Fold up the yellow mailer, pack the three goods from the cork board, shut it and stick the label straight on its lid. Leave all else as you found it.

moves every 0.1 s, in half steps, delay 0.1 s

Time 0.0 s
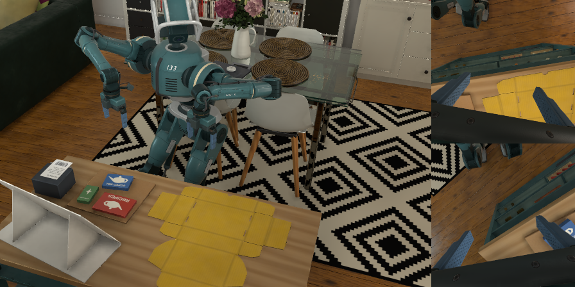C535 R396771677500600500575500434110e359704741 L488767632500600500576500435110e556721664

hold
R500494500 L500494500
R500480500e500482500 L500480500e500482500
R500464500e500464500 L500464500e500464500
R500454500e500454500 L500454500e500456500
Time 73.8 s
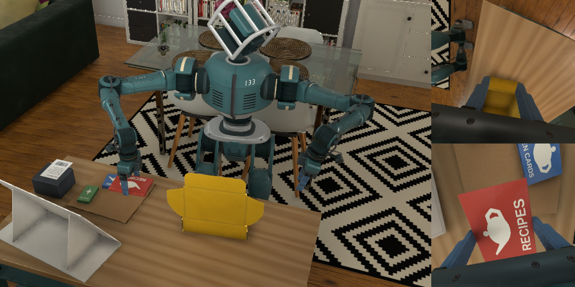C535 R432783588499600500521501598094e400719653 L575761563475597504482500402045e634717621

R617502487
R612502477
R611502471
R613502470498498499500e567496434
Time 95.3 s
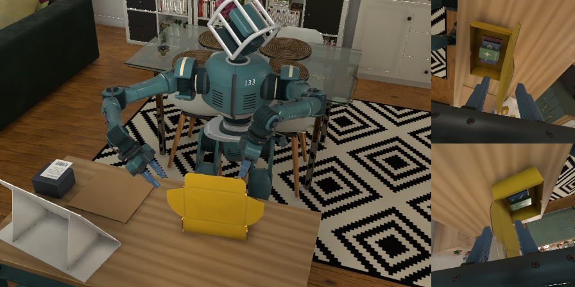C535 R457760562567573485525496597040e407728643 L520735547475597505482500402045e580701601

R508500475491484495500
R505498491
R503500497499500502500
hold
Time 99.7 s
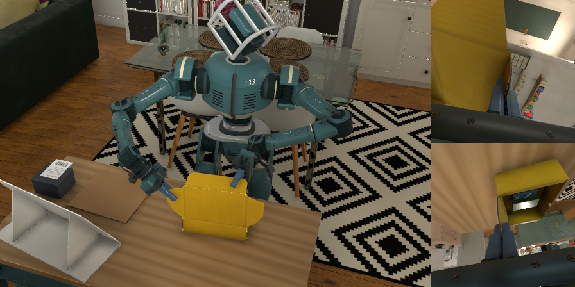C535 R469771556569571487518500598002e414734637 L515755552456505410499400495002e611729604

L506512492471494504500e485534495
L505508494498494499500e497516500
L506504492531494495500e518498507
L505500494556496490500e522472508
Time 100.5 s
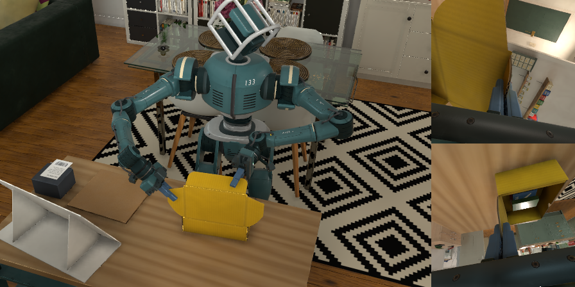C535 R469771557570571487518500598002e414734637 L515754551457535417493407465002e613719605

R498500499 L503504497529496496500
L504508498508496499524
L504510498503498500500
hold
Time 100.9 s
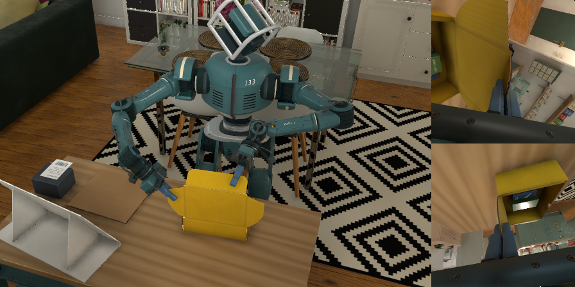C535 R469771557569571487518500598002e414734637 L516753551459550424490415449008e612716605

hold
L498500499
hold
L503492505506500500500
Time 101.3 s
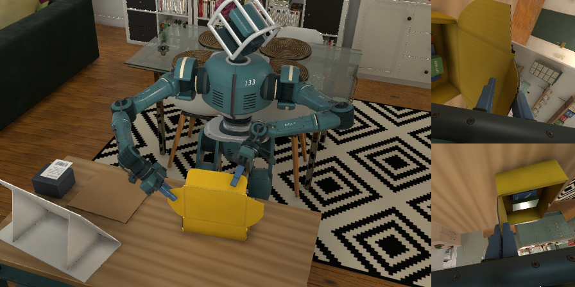C535 R469771556570571488518500598002e414734637 L516754551460551424490415448027e612716605

L515474526515500497500e512464513
L523458544518500497500
L527456549513500498500
L536468538513502500503
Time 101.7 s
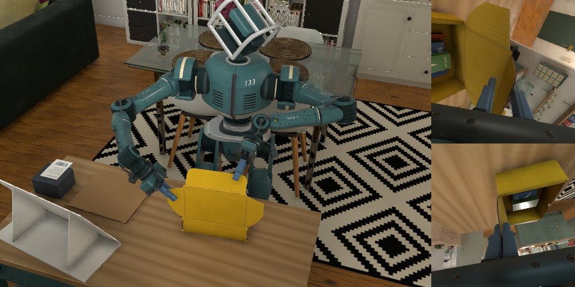C535 R469771556570571487518500598002e414734637 L519748557461559429489421440026e617709609

L562490514531508510500
L583508495548512518505
L589514482554514520500
L582518475554514520503
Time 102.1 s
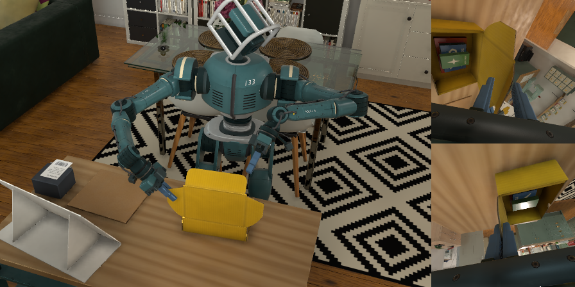C535 R469771556569571487518500598002e413734637 L534747559452572449490438422032e631712618

L575528467557514520500
L559536458554514520504
L533538449550514519500
L511538444545512518500
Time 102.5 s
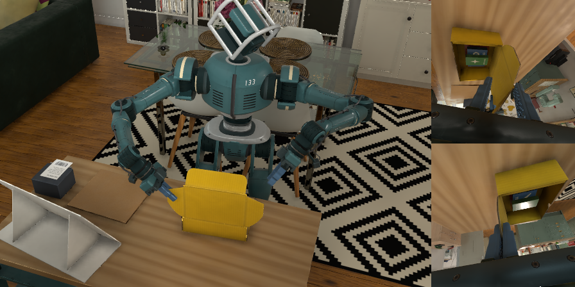C535 R469771556569571487518500598002e413734637 L549754551438577486488474404039e629720615

L496532449538510514500
L490526457532508512500e418516451
L491514474518504507500
hold
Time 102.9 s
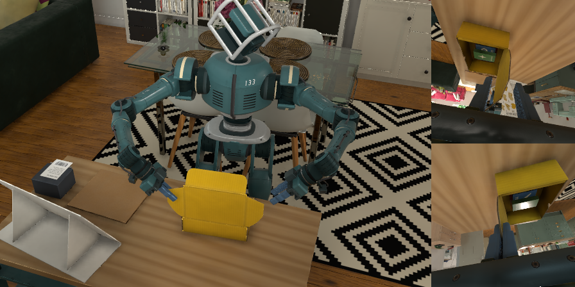C535 R469771556570571487518500598002e414734637 L548760541431571512482499402039e613724605

hold
hold
L501502498
hold
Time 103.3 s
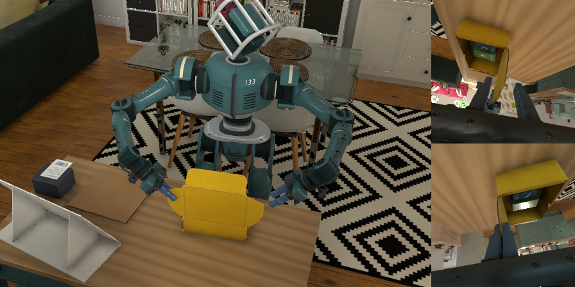C535 R469771556569571487518500598002e414734637 L548761541430571512482500402039e613724605

L501502498
hold
hold
L479526503497502500497
L459550505496504502483
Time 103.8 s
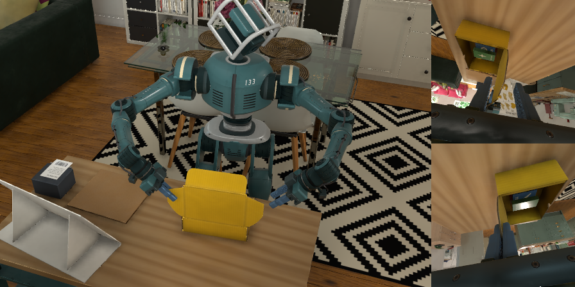C535 R469771557569571487518500598002e414734637 L546763541430571512482499402036e613725605

L452556507497504500500
L458544506
L475526505
L493508502500500500478
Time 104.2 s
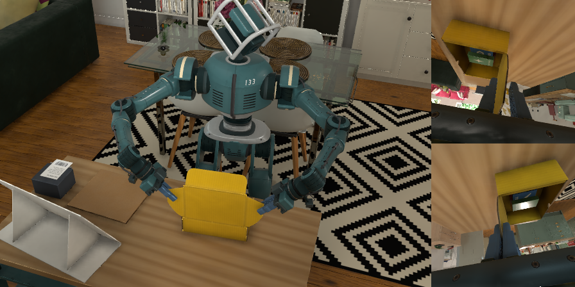C535 R469771556569571487518500598002e414734637 L538772542431571512480497402022e610730603

hold
hold
hold
R500500500502504501500 L500500500500498500500
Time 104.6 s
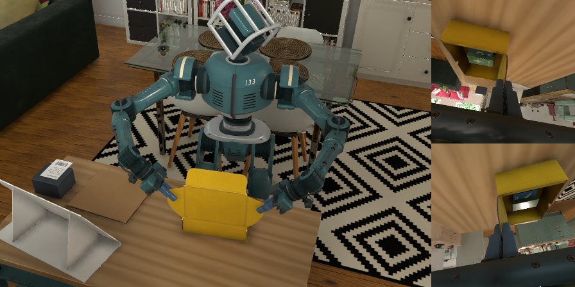C535 R469771556569571487518501598002e413734637 L538772542431571513480498402003e610730603

R502500504501518498500 L499500504500482500500
R502500510500534500500 L499500510499464502500e559486527
R507500514501554498500e453482549 L500502516500446500500
R510500513503566497500e455470553 L499502517503434500500
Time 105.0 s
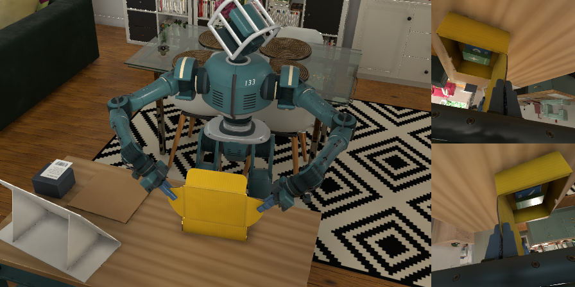C535 R469771558564571470542501591002e406733644 L538772544430571494505497400002e621727609

R511498512503564497500e470458535 L497502516504436501500
R512498510503554497500 L495504512504444501500
R512498508503550497500 L495504509503448500500
R513498506503546497500 L495506509503452500500
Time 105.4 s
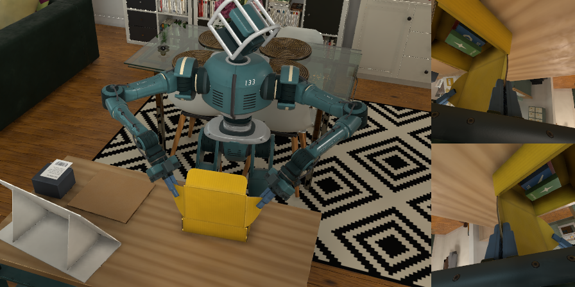C535 R472771561545571446577500564002e402724650 L537772547438570465547498412002e628718615

R512500505503542497500e504508493 L494506508506458500500
R511500502504542495500e508530488 L495508506507458498500e490486494
R511502502501544496500e513534482 L494508508505456497500e491518489
R514502502500548497500e525528471 L495510509501450498500e483530483
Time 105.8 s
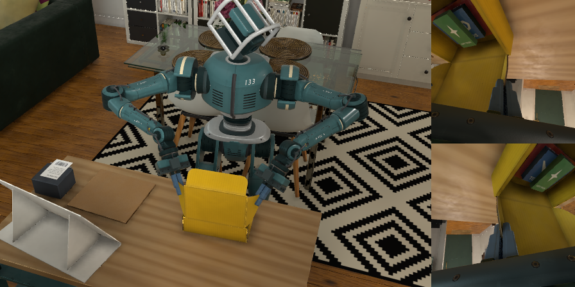C535 R474771562526571434593499536002e403728648 L535771549451570448572499431002e626714614

R519502503497556497500e532520459 L494512508500442500500e468526473
R519502503495558496500e544516451 L495514506497438500500e455516467
R516504503491558495500e551516446 L494514508496440502500e442518461
R515506507485552495500 L496516507492446503500e443520465
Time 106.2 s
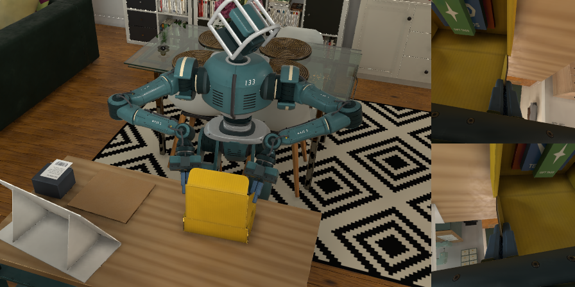C535 R478771563496567426600500494002e413731637 L532772552475566429594500467003e618718608

R512508510480544496500 L502520510485452505500
R510512516472530499500 L507522514476466506500
R506516521467514501500 L513524516471478507500
R503518524463504503500 L515528516466488505500
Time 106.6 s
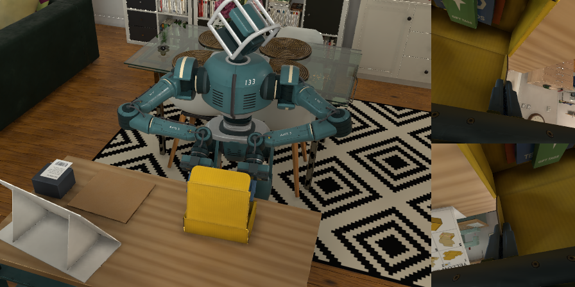C535 R480774566478550416596497473003e420738632 L531774556487549414599503487003e611725604

R500522524461500506500e503534505 L517528517464494506500e491546495
R499526526460496510500e503534505 L517530517461498503500e489546498
R498528527458494512500e505540507 L518532516459500502500e486548501
R496530523460494510500e508538506 L517530511459500502500
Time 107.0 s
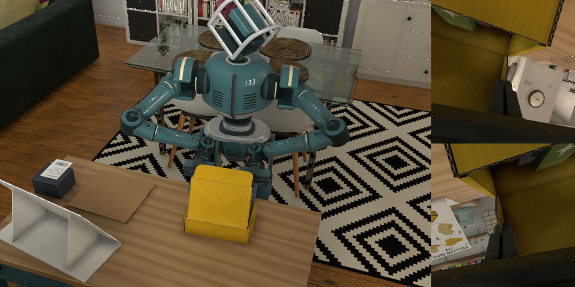C535 R481778571479521404597496478003e421745632 L533780561482520404598505483003e609735603

R497528519465496510500 L515526507465498501500e492552503
R495518512481498507500 L511516502480496499500e498540506
L511506496493494499521e499520504
R495506503498500499500 Le497504500
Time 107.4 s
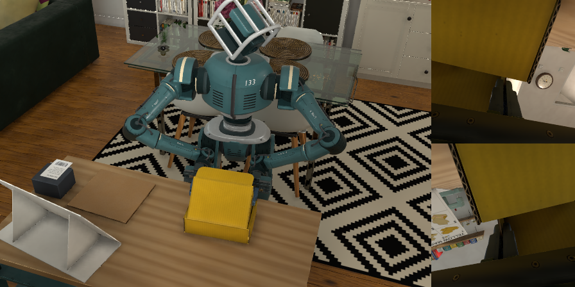C535 R481782573480503402598499480003e423749633 L534783564480503402598503480006e609742604

hold
hold
L502500504
L506500524500502497500e517518511
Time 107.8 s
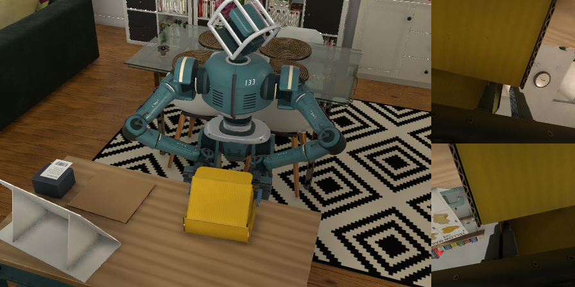C535 R481782574480502402598498480002e423750633 L535783563482503402598503482024e608742604

L509500545500504494500e531526519
L513498559500504494500e529534525
L517494557501504496510e538530530
L536486531514518483500
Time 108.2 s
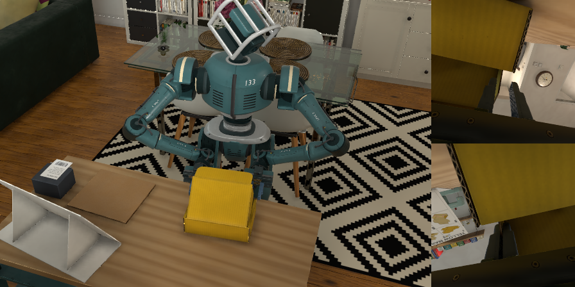C535 R481782574480502402598498480002e423750633 L538783575479504402598499479024e616749609

L554474501529534469520
L553462485533542465500
L542456481534542466512
L523454483530536471500e563426580
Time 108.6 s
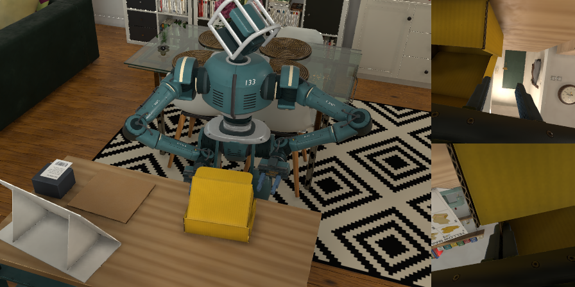C535 R481782574480502402598498480002e423750633 L549776572459534415586482451052e640727626

L503454487525532477500
L495458488522530477500
L490462487521526478510
L485466487520524480500
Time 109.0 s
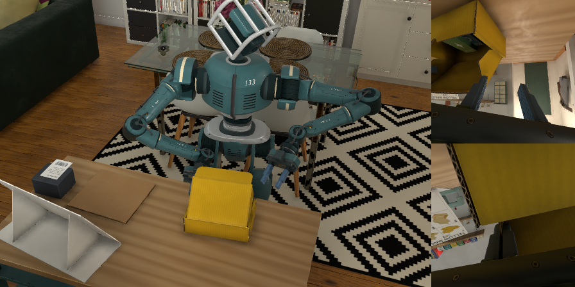C535 R481782574480502402598498480002e423750633 L549766569450555433569479431062e643713633

L483470489520522480500
L485472487517522480500
L478476489518522479510e449424480
L461482493522526474500e445452463
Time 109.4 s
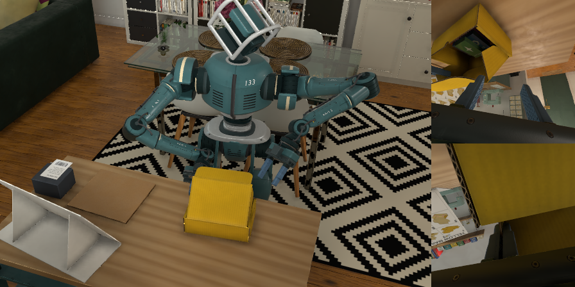C535 R481782574480502402598498480002e423750633 L546760566451571450553479418072e634696630

L446488499526530472512e439484445
L435498505529536469500e424496432
L426506510533542465512e398494426
L417510514535544462500e372496425
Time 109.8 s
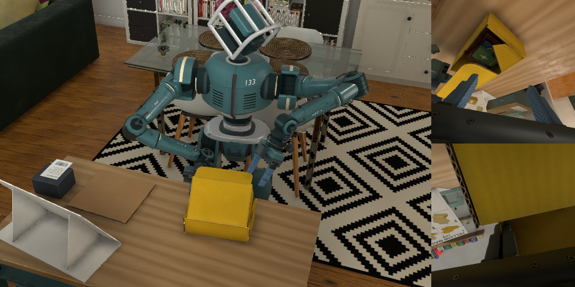C535 R481782574480502402598498480002e423750633 L532759567461590479526489404093e617693616

L416508512535544462511e357504433
L420510511535544462500e345516444
L427514509534542463500e336528457
L441522507529538467506e355542473
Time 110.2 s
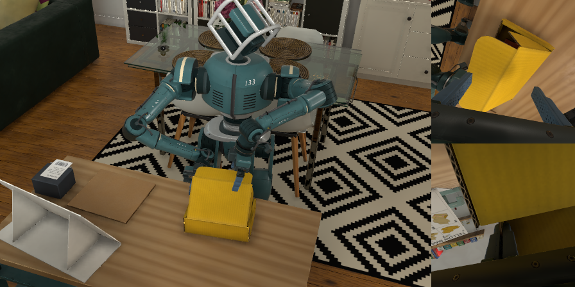C535 R481782574480502402598498480002e423750633 L514761570488598514493513401104e583696603

L468532507523532473500e388548486
L492532503516520482500e431536494
L500516500506508492500
hold
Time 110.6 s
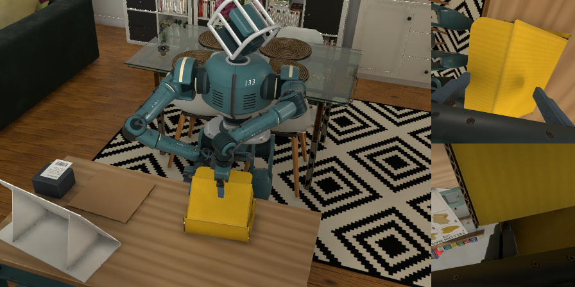C535 R481782574481502402598498481002e423750633 L510767571506596527480528406110e567703602

hold
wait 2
L500500497
hold
hold
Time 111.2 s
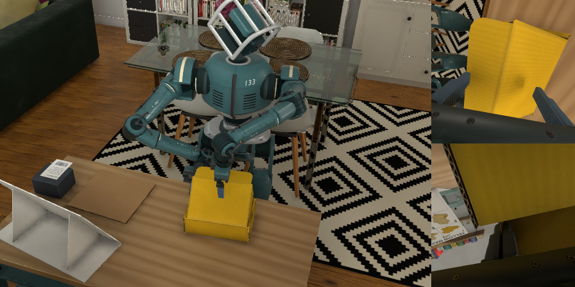C535 R481782574481502402598498481002e423750633 L510767571505596527480528406110e567703602

hold
L507512495
L512522492
L510522495
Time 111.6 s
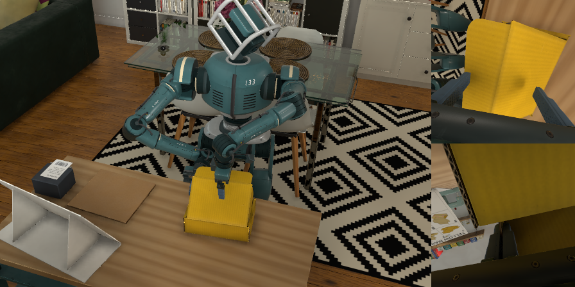C535 R481782574481502402598498481002e423750633 L512769570505596527481527406110e568705601

L503518503500502500494
L500516503
R497502500503500497522 L500514500498500499491
L500510497
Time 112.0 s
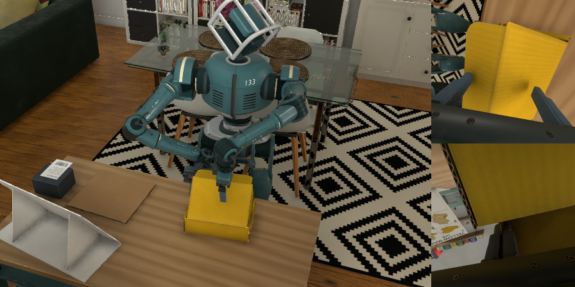C535 R481782574481503402598498481008e423750633 L512772570506596527480528406100e568706600

hold
hold
R500500503
R505500522
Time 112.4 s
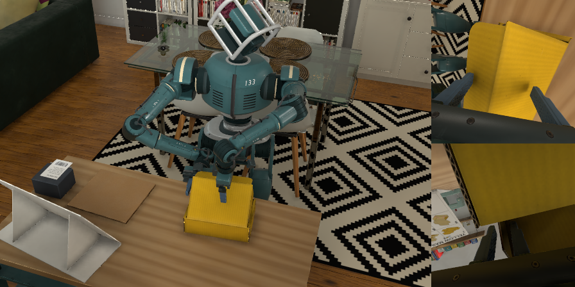C535 R481782574481503402598497481024e423750633 L512773570506596527480527406100e568706600

R508498546
R512498560e498530514
R510500559504500498500e491546529
R489508535524498487500e462524544
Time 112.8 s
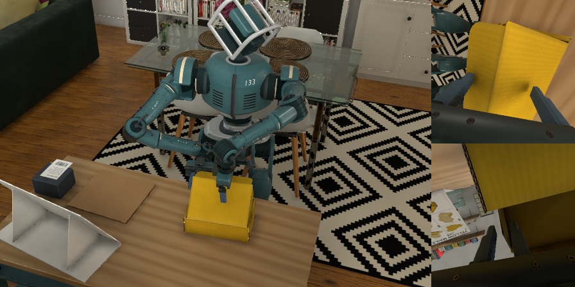C535 R483782586481505402598497481024e422756637 L512773570506596527480527406100e568706600

R468514512546494474500
R463520500557492467500
R469524497558492466500
R481530494551494468500e454454535
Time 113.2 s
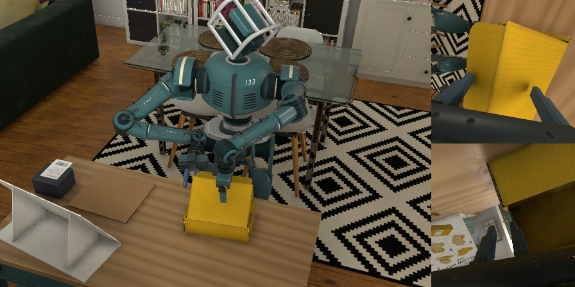C535 R476786587491545411597483482024e408750648 L512773570506596527480527406100e568706600

R495536493541496474500
R500534494524498487500
R500526497510498495500 L500504500
R499514502 L500512500
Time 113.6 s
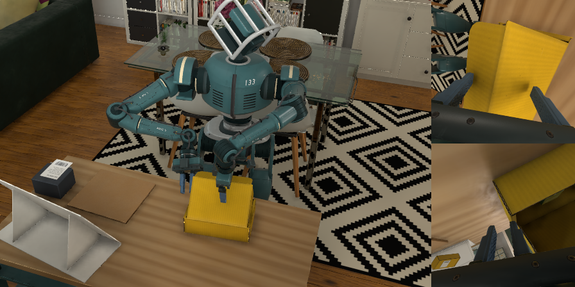C535 R476792586500562421594474480024e405747650 L512773570506596527480527406100e568706600

R499508502 L500522500499500502494
L500526500496500502500
R499508502 L498524499490500502489
L498522499482498503500
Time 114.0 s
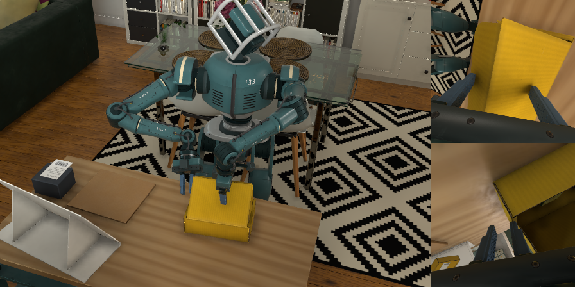C535 R476792586500561421594474480025e404747651 L512777571505597524480524405087e570707600

L500524500472498505493e530472505
L502526501468500507500e530466508
L502526504468500507493e526468509
L500526503469500505500e519474508
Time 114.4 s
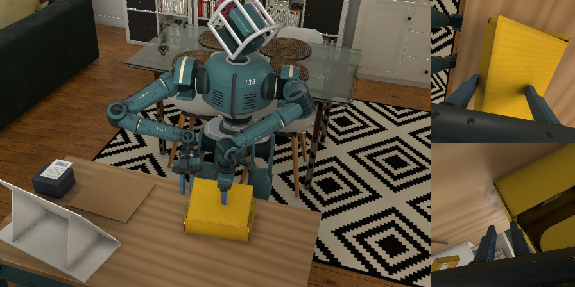C535 R476792586501561421594473480025e404747651 L512782571501600502479502402076e576701601

L503528505472500505500e512476508
L503528505472500505500e512486505
L503528503475500505500e513498500
L503526503478500505500e513508498
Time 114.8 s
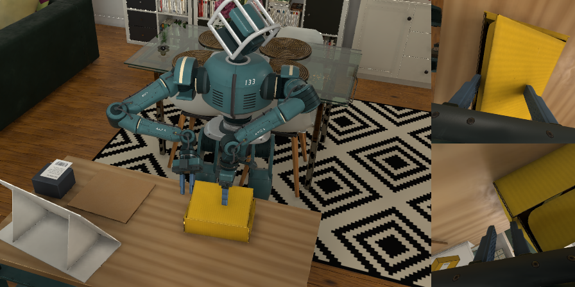C535 R476792586501561421594473480025e404747651 L512788573496598481479480404075e579698602

L503524503480500504500e512514495
L502516501487500502500e507512495
hold
hold
